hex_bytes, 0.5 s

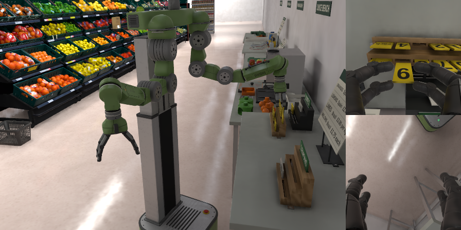R -238 535 1071, 0 100 0, 95 0 31, 126, tips 18 -74 147, 18 74 147, -18 74 147, -18 -74 147. L 602 588 1698, 9 100 -2, 24 0 97, 31, tips 18 23 131, 18 -23 130, -18 -24 131, -18 25 131. Base. Camera 1601, -2 34 94, 100 4 0

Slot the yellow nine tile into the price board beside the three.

7FD80380080080080000080080080080080080080080080080080080049DA1B76F8257B67FBC1380080080080080080080080C7FB8007E77F7800800800
